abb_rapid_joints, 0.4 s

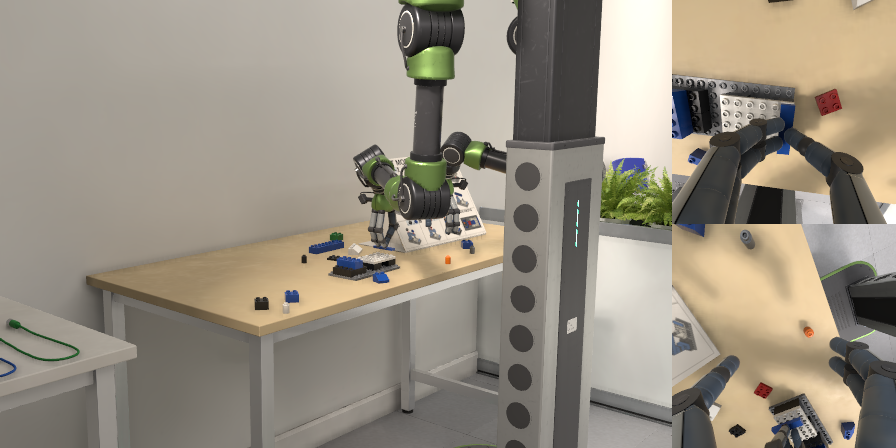R joints -21 -28 133 -26 -74 -139, 330 -177 883, 0 0 -100, -94 34 0, 98, tips 0 -58 145, 12 57 146, -12 57 146. L joints -29 -3 107 32 -83 124, 401 -13 849, 0 4 -100, 5 -100 -4, 0, tips 0 9 144, 12 -8 146, -12 -8 146. Torso joints 661. Base. Camera -1076 1775 1310, 67 -72 -17, -73 -68 0
T_ROB_R: MoveAbsJ [-20.6,-28.4,133.2,-25.9,-74.0,-139.0], vmax, fine, tool0;
T_ROB_R: g_MoveTo 98.1;
T_ROB_R: Set_thumb [0.0,-58.1,145.2];
T_ROB_R: Set_index [11.5,57.1,146.4];
T_ROB_R: Set_middle [-11.5,57.0,146.4];
T_ROB_L: MoveAbsJ [-28.6,-2.8,107.3,31.6,-83.5,123.6], vmax, fine, tool0;
T_ROB_L: g_MoveTo 0.0;
T_ROB_L: Set_thumb [0.0,9.0,144.2];
T_ROB_L: Set_index [11.5,-8.0,145.8];
T_ROB_L: Set_middle [-11.5,-8.1,145.8];
Set_torso [661.1];
Set_base [0.0,0.0,0.0];

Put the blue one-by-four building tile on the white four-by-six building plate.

T_ROB_R: g_MoveTo 97.9;
T_ROB_R: Set_thumb [0.0,-57.6,144.7];
T_ROB_R: Set_index [11.5,56.9,146.2];
T_ROB_R: Set_middle [-11.5,56.8,146.1];
T_ROB_L: MoveAbsJ [-28.6,-3.2,106.4,32.3,-82.6,122.6], vmax, fine, tool0;
T_ROB_L: Set_thumb [0.0,-0.2,140.0];
T_ROB_L: Set_index [11.5,-0.2,142.1];
T_ROB_L: Set_middle [-11.5,-0.3,142.0];
Set_base [0.2,0.2,0.0];
